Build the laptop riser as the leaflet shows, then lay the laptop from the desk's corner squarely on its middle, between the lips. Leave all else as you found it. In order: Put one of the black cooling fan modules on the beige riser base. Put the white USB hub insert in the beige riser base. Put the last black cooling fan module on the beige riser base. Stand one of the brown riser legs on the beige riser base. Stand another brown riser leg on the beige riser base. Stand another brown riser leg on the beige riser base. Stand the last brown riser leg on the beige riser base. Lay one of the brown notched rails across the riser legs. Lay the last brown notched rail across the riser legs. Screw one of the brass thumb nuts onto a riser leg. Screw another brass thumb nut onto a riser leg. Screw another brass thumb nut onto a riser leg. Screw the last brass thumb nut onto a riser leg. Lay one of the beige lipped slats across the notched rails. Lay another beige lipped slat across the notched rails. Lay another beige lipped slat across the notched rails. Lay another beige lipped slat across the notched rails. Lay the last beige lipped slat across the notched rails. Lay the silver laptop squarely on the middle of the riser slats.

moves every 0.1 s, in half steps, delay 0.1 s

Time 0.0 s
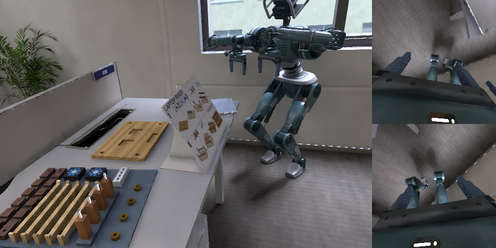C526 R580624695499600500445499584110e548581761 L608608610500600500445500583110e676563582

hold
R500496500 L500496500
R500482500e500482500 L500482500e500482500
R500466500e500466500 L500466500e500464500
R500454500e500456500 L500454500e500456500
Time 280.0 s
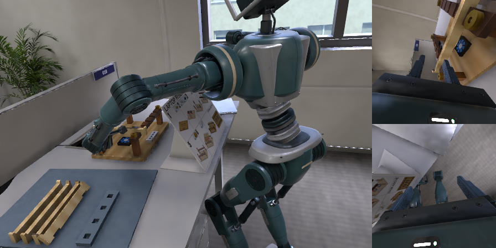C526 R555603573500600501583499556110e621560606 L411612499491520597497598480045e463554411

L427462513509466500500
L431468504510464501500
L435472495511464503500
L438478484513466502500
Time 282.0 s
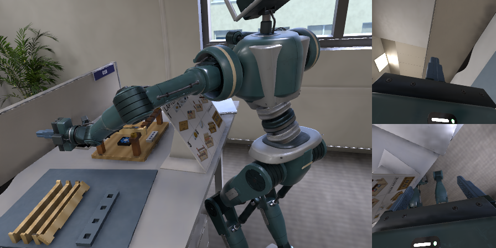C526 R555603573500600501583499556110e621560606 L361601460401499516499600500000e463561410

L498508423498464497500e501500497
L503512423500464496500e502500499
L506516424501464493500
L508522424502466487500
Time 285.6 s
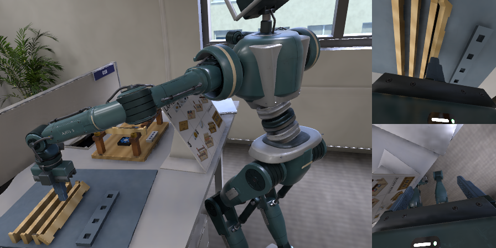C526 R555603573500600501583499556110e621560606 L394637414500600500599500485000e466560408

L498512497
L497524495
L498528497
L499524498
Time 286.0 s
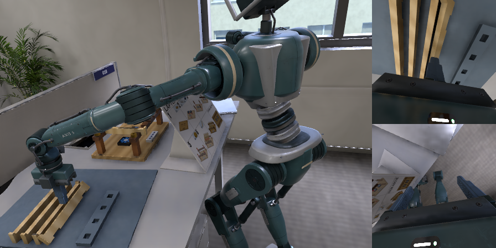C526 R555603573500600501583499556110e621560606 L394641414500600500599500485000e464561409

L500518500
L500514500
L500510500
L500506500
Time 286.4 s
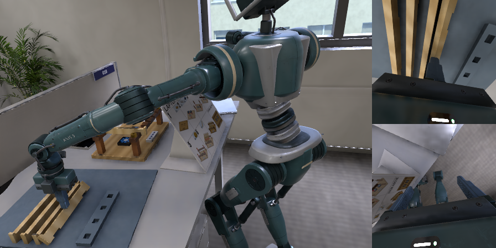C526 R555603573500600501583499556110e621560606 L393644413499600500599501485000e463561410

L504506500
L509506500
L512504498
L512506498
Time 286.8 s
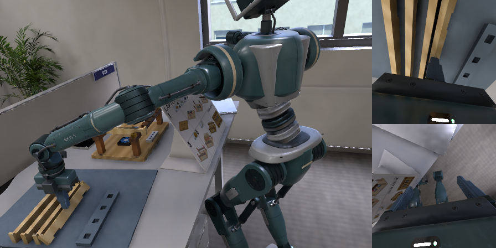C526 R555603573500600501583499556110e621560606 L395644413499600500599501485000e464561409

L512506498
L512508498
L512508498
L508508498
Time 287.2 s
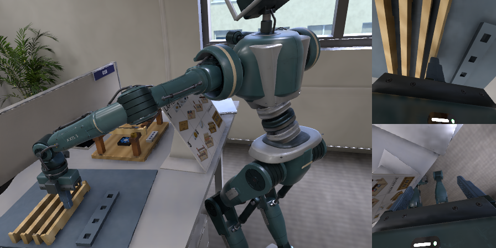C526 R555603573500600501583499556110e621560606 L397644413499600500599501485000e466560407

L503504498
L502500499
L500488500
L499476498500500500526
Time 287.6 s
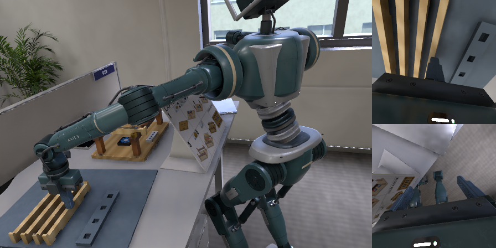C526 R555603573500600501583499556110e621560606 L398643413500600500599500485000e467560406

L497466499
L497464502
L497474502
L497486499
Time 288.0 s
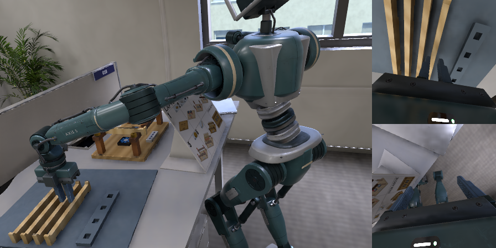C526 R555603573500600501583499556110e621560606 L397636413499600500599501485026e468559405

hold
hold
hold
L498512488
L496528477
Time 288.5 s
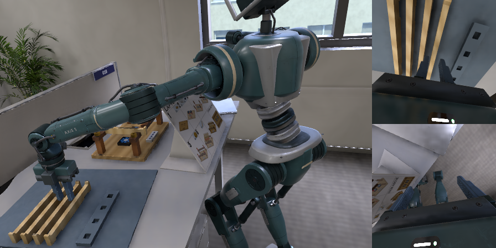C526 R555603573500600501583499556110e621560606 L397636413500600500599500485026e468559405

L495542478
L497550486
L499546494
L499534498500500500480
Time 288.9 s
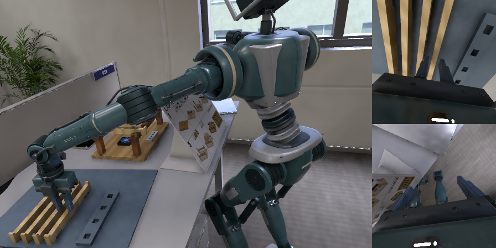C526 R555603573500600501583499556110e621560606 L396644409500600500599500485026e465560408

L500518500
hold
hold
L500500500
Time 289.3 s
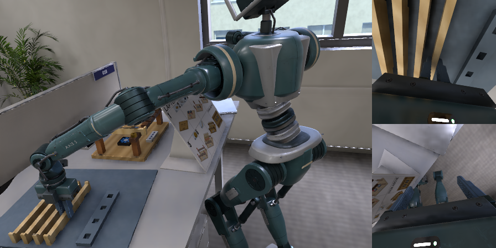C526 R555603573500600501583499556110e621560606 L396649408500600500599500485013e464561409

hold
L500498500
L500480500
L501458502
L505434509500496500500
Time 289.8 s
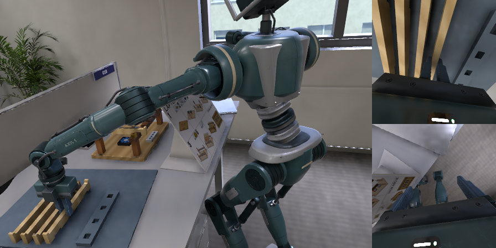C526 R555603573500600501583499556110e621560606 L396644409500600500599500485013e465560408

L508418523500490500500
L515426556499478503500e532488475
L523446590498466505500
L529458610498460505500
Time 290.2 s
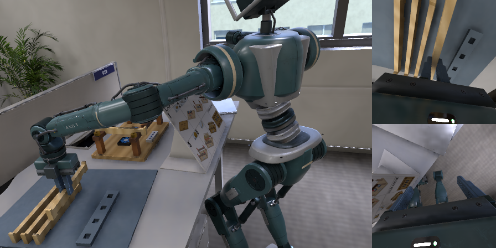C526 R555603573500600501583499556110e621560606 L399629421497600499600503501013e471557403

L531464613500458504500
L532468615500456504500
L530468616500456504500
L530468616498456505500
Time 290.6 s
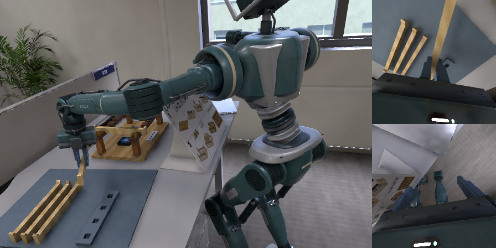C526 R555603573500600501583499556110e621560606 L405622443494600497595507529013e471556403

L532468615498456505500
L533472617498454505500
L532474615498454505500
L533478617496456505500
